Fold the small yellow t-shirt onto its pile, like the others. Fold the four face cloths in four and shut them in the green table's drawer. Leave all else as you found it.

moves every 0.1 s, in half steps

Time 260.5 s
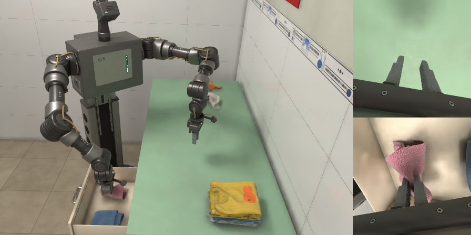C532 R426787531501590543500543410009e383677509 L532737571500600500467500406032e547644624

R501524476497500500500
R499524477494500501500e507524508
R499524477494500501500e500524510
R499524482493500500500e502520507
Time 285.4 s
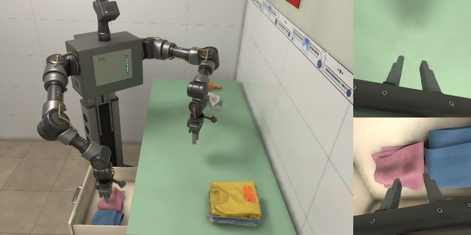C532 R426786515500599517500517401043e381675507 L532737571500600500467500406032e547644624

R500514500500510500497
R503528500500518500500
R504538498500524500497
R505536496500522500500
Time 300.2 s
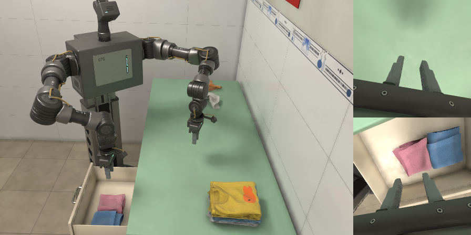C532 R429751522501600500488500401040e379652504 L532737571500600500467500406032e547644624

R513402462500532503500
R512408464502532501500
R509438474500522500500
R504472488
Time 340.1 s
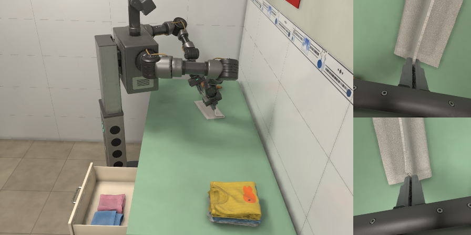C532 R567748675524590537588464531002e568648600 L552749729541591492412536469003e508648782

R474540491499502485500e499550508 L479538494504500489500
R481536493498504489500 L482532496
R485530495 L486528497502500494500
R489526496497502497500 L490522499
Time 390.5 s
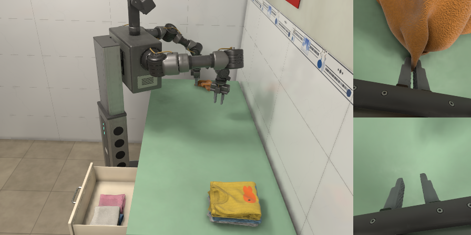C532 R573734669500600500589500455032e576639614 L547761791504600501499501400006e491661789

L494396481495500502500
L493396478494500503500
L493396478494502503500e488422514
L494400477494502503500
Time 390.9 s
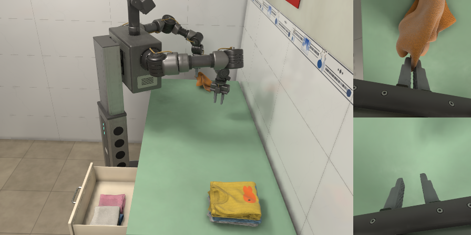C532 R573734669500600500589500455032e576639614 L546741788503600497498497400006e488647793

L494412465495502502500
L492426451496500500500
L493434442
L494436440496502498500
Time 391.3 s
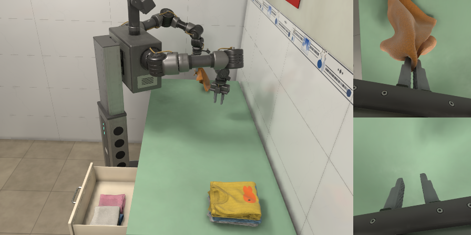C532 R573734669500600500589500455032e576639614 L544727779503600495498495400006e486636794

L494436438
L492438439496502500500
L494436440496500500500
L494438440
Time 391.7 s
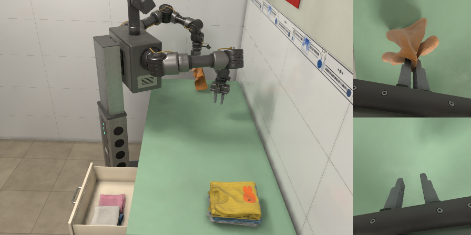C532 R573734669500600500589500455032e576639614 L543715767504600492497492400006e485629793

L494436440496500498500
L493438437496502498500
L493446433
L496460427e511464472
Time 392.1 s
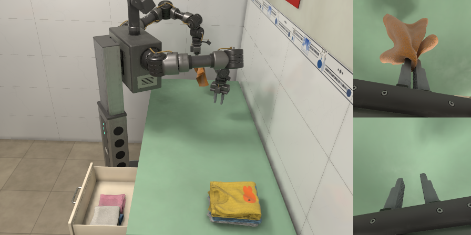C532 R573734669500600500589500455032e576639614 L542704755505599491496491400006e485622790

L496468423497500501500e513456464
L498468424496500500500e512460465
L496466423
L496466423496500498500
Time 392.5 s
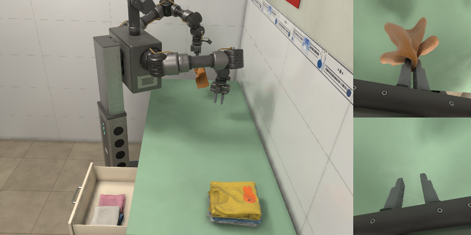C532 R573734669500600500589500455032e576639614 L541698740506599489497489401006e488615783

L496466423
L497468428496500498500
L497480451
L498492478
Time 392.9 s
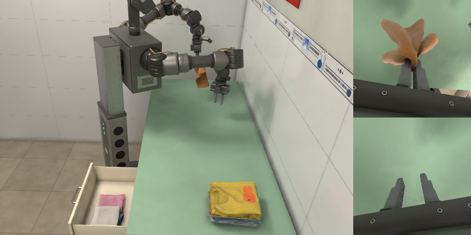C532 R573734669500600500589500455032e576639614 L541693728506599488496488401006e491612778

hold
hold
hold
hold
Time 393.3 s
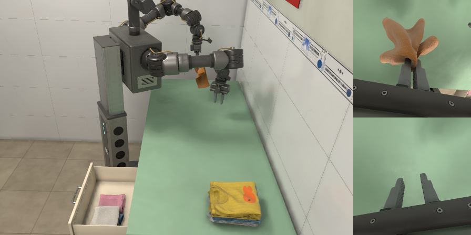C532 R573734669500600500589500455032e576639614 L541693729506599488496488401006e491612778

hold
hold
hold
hold
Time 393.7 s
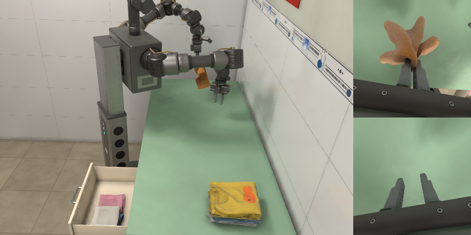C532 R573734669500600500589500455032e576639614 L541693729506599488496488401006e491612778

hold
hold
hold
hold
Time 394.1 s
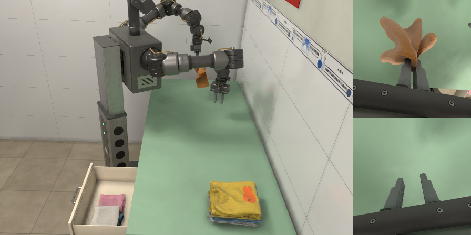C532 R573734669500600500589500455032e576639614 L541693729506599488496488401006e491612778

hold
hold
hold
hold
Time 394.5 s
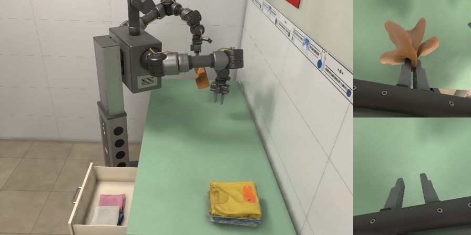C532 R573734669500600500589500455032e576639614 L541693729506599488496488401006e491612778

hold
hold
hold
hold
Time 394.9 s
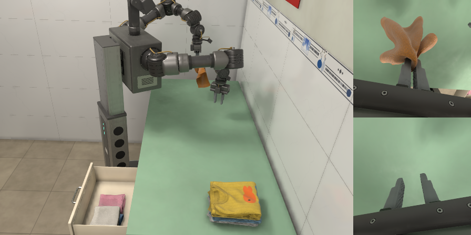C532 R573734669500600500589500455032e576639614 L541693729506599488496488401006e491612778

hold
hold
hold
hold
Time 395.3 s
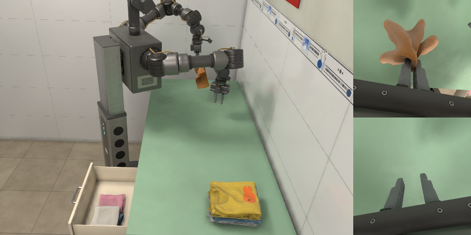C532 R573734669500600500589500455032e576639614 L541693729506599488496488401006e491612778

hold
hold
hold
hold
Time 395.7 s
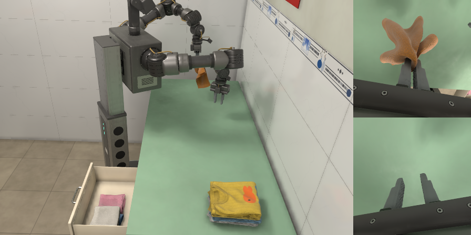C532 R573734669500600500589500455032e576639614 L541693729506599488496488401006e491612778

hold
hold
hold
hold
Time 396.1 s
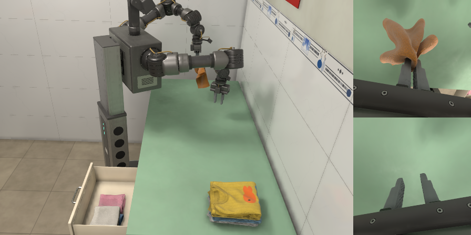C532 R573734669500600500589500455032e576639614 L541693729506599488496488401006e491612778

hold
hold
hold
hold
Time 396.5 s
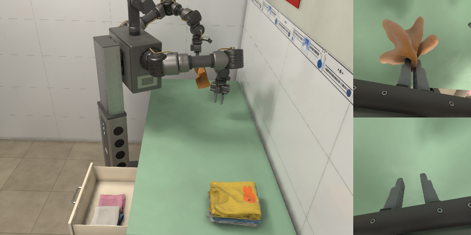C532 R573734669500600500589500455032e576639614 L541693729506599488496488401006e491612778

hold
hold
hold
hold
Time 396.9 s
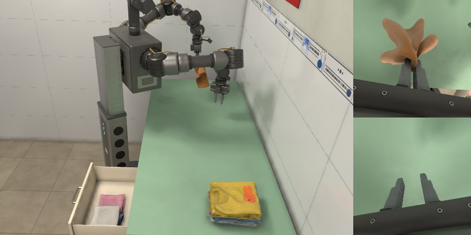C532 R573734669500600500589500455032e576639614 L541693729506599488496488401006e491612778

hold
hold
hold
hold
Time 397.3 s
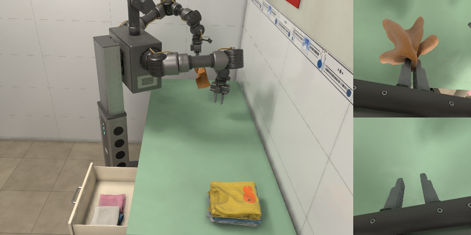C532 R573734669500600500589500455032e576639614 L541693729506599488496488401006e491612778

hold
hold
hold
hold
hold
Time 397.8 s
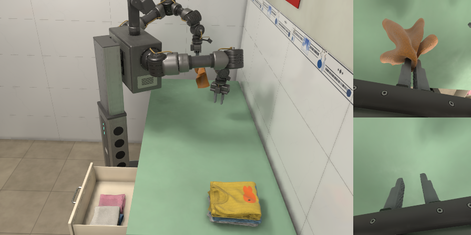C532 R573734669500600500589500455032e576639614 L541693729506599488496488401006e491612778

hold
hold
hold
hold
R496496507510496498500 L500496500499486502500
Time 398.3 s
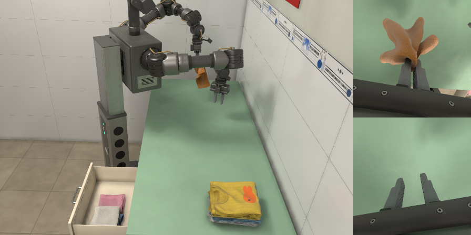C532 R573734669500600500589500455032e576639614 L541693729506599488497488401006e491612778

R492492516519490499500 L501494498499470502500
R488488518526488498500 L501492498499460502500
R488488518528486499500 L502494496499460502500
R490488519528486499500 L503494499500460504500e500488491
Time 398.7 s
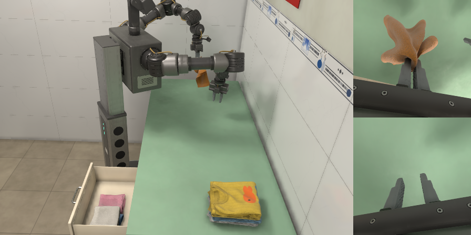C532 R571732673501599516593506463032e576641606 L541692728508599489521487403006e491612778

R489490521528486499497 L503494499500460504500e499478486
R488488523526488498500 L503492499501460503500
R487490520526488498500 L501494498499460502500
R489488521526486498500 L501494498499460502500
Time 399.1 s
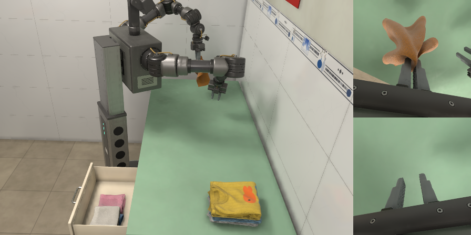C532 R569730676500595531595509471029e575643598 L541691728508599491543488411006e491610776

R489488521528486499500 L502494501498458504500
R486486522528488499500 L503494499500460504500e500484487
R483482523528488499500 L503494499501460503490e497476485
R480478525528488499500 L501492498501460503500
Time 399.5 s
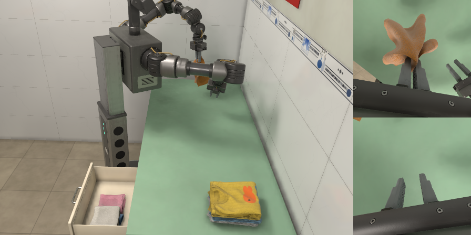C532 R566727681497587549598513483029e574648589 L542689728509599493568489427006e491608774

R480478525526488498500 L501492498499460502500
R480480525527488496500 L502494501499460502500
R481480526527488496500 L504494502499460502500e501496494
R480480525529488497500 L503494499499458502500e498488490
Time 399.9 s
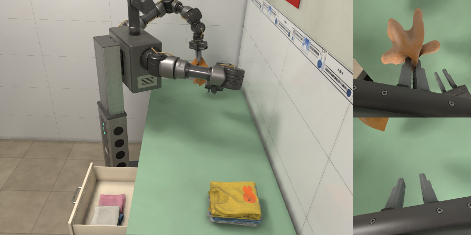C532 R562723686494578563599513493029e572652583 L543688728509599495585490448005e491607773

R480478525528488499500 L502492496499458502500e496480486
R481478524528488499500 L501492498499458502500e498484487
R480478525526488498500 L502492501499460502500e500492491
R480480525527490496500 L502494501498460504500e503500495
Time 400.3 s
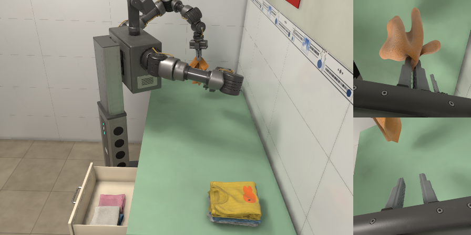C532 R559720690490567574599512502029e570657579 L543687728509600496595490469005e491604771

R483480527529492497500 L502494501498458504500
R484482526529492497500 L503494499499458502500e501492489
R481482526529492497500 L502494496499460502500e498484487
R481482526528492494500 L501494498499460502500
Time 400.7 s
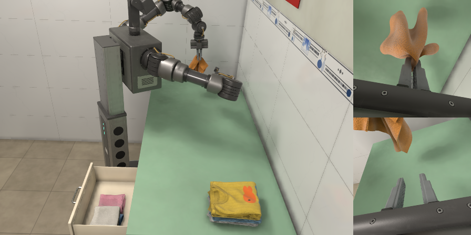C532 R556716695487553584599509509029e568662576 L543686728508600498600492495005e491603769

R481480526528492494500 L503492499499460502500
R483482527529492497500 L502494501499458502500e501496494
R483482527529492497500 L502494501499460502500e499488488
R482482525529492497500 L502494501499460502500e496482486
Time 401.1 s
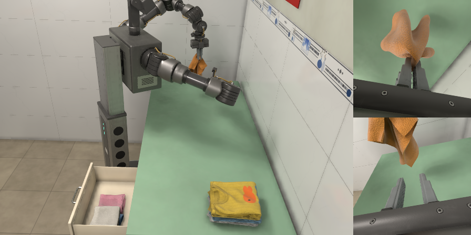C532 R552713700484537591599504516029e567669576 L544685728507600499597493522005e492602767

R483482523527494496500 L503494499499462502500
R489488517518496496500 L501494498500472500500
hold
hold
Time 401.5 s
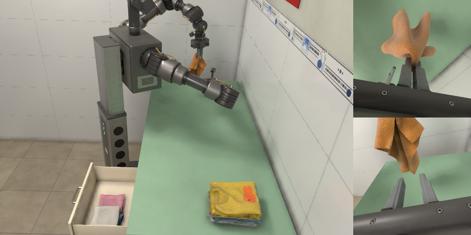C532 R550710703482526595598499519029e566673577 L544684727507600500592493540005e492600765

L499500502
hold
hold
hold
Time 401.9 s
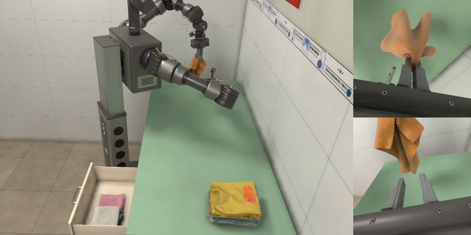C532 R550710703482526595598499519029e566673577 L544684728507600500592493539005e492600765

hold
hold
hold
hold
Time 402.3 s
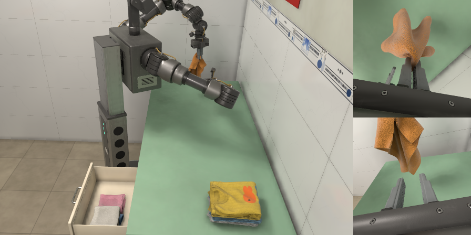C532 R550710703482526595598499519029e566673577 L544684728507600500592493539005e492601765

hold
hold
hold
hold
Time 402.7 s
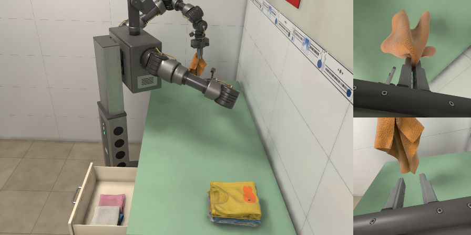C532 R550710703482526595598499519029e566673577 L544684728507600500592493539005e492601765

hold
hold
hold
hold
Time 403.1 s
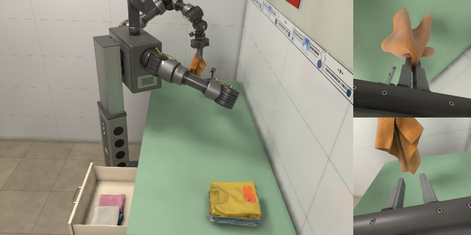C532 R550710703482526595598499519029e566673577 L544684728507600500592493539005e492601765

hold
hold
hold
hold
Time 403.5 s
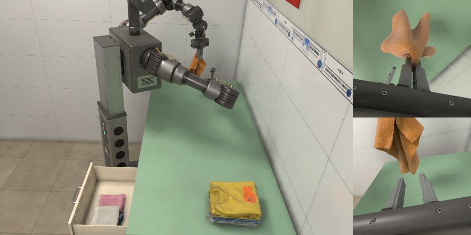C532 R550710703482526595598499519029e566673577 L544684728507600500592493539005e492600765

hold
hold
R496492503503498511500 L502494501500508500500
R494482506509496521500 L505488503500516500500
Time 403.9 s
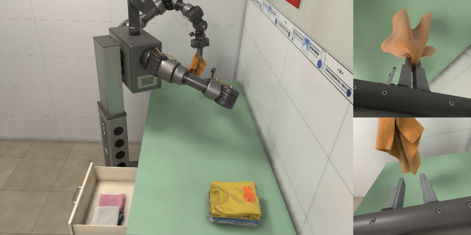C532 R550709704480524595598503520029e566674577 L544683728507600500593493536005e491600765

R493478510510494528500 L507484504500522500500
R494478511510494528500 L507484504500524500500
R494476511511494526500 L507484504500524500500
R494478511513494527500e502510510 L507484504500524500500
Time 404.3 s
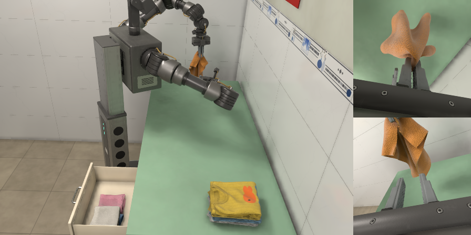C532 R549706705474515595596517524029e566676578 L545681728507600499597494524005e491599765

R493476510513494527500e501514512 L507482504500524500500
R493478510512494529500 L507482504500526500500
R493476510510494528500 L505484503500526500500
R493478510511494526500 L507484504500524500500
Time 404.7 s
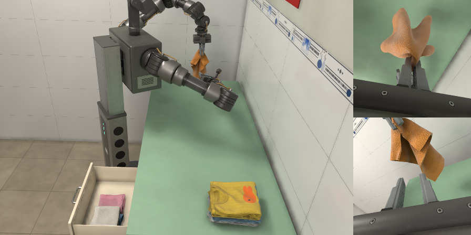C532 R547701707468501595589534530029e566679580 L547677729506600497600494506005e490597763

R494478511511494526500 L507484504500524500500
R494478508513494527500 L507484504500524500500e494484490
R494478508512494529500 L505484503500524500500e494484490
R493478510512494529497 L504484505500524500500e494484490
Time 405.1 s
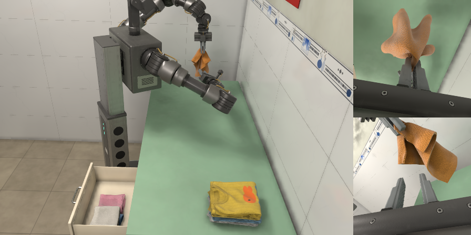C532 R546697709465487593580547537029e565684583 L548674730506600496599494490005e489594762

R493478510511494526500 L505484503500524500500
R494478511511494526500 L506484506500524500500
R494476511511496526500 L507484504500524500500
R493478510510494528500 L507484504500526500500
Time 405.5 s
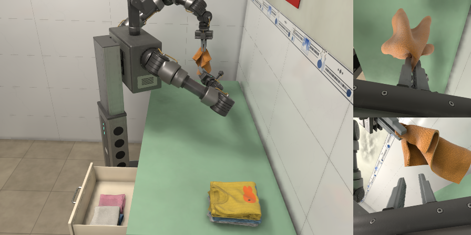C532 R545693711465475590570558543026e563689586 L550671731505600495597494475005e488592760

R493476510511494526500 L507484504500524500500
R494478508511494526500 L507484504500524500500
R497486505508498518500
L502496501
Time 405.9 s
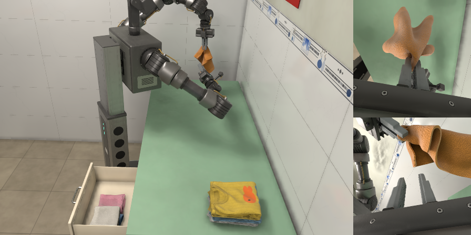C532 R544689712467465587560564548026e561695589 L551669731504600495593494463005e488590758

hold
hold
hold
hold
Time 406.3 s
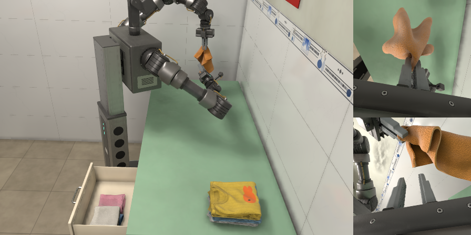C532 R544689712467464587559564549026e561695589 L551669731504600495593494463005e488590758

L500498500500502500500
hold
hold
hold
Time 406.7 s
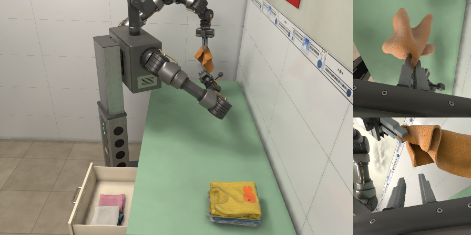C532 R544689712467464587559564549026e561695589 L551669731504600495593494463005e488590757

hold
hold
hold
hold
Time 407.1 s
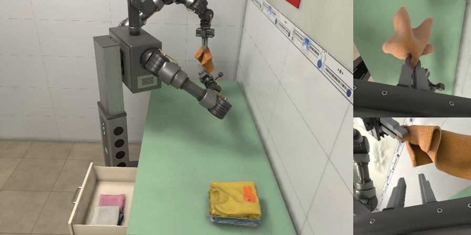C532 R544689712467464587560564549026e561695589 L551669731504600495593494463005e488590757

hold
hold
hold
hold
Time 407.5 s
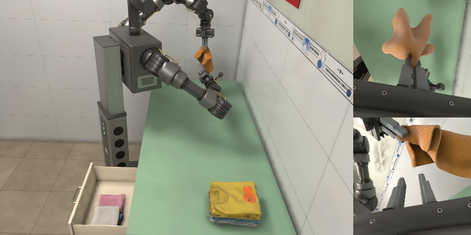C532 R544689712467464587560564549026e561695589 L551669731504600495593494463005e488590757

hold
hold
hold
hold
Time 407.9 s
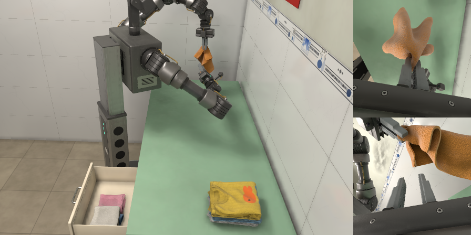C532 R544689712467464587560564549026e561695589 L551669731504600495593494463005e488590757

hold
hold
hold
hold
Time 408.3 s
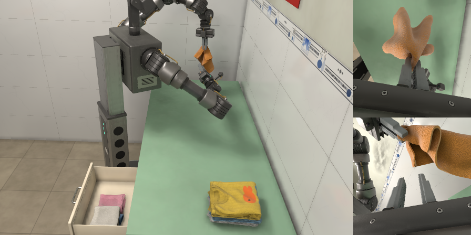C532 R544689712467464587560564549026e561695589 L551669731504600495593494463005e488590757

hold
hold
hold
R495494518
R493488535
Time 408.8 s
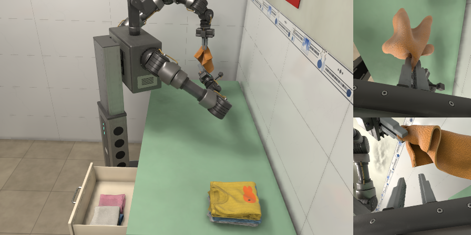C532 R544689713467464587560564549026e561695589 L551669731504600495593494463005e488590757

R489482546 L499500502
R492484545
R490482544
R493484544 L498500499
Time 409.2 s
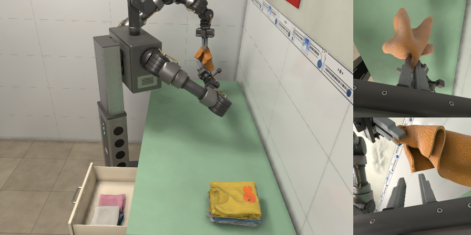C532 R543686721467464587559564549026e563696597 L551669731504600495593494463005e488590758

R489484537
R490488531
R489490526
R490490524e506494526
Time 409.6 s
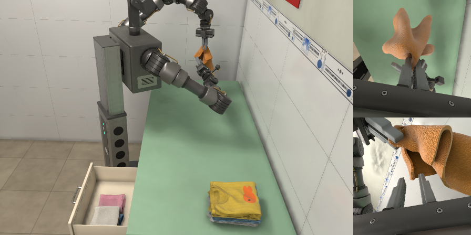C532 R541683728467464587559564549026e563696603 L551669731504600495593494463005e488590758

R491490525
R492490523
R493494517
R496496507
